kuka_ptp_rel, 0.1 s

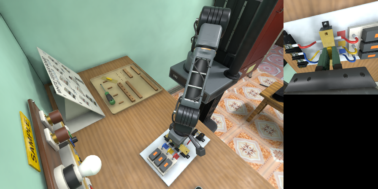R joints -33 44 92 0 44 -63, 481 276 859, 0 0 -100, 100 10 0, 11. Torso joints 499. Base. Camera 796 447 1484, -41 -56 -72, -81 58 0

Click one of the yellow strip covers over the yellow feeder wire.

PTP_REL {A1 -0.01, A2 0.47, A3 -0.24, A4 -0.02, A5 -0.18, A6 0.03}
GRIP(0.4)
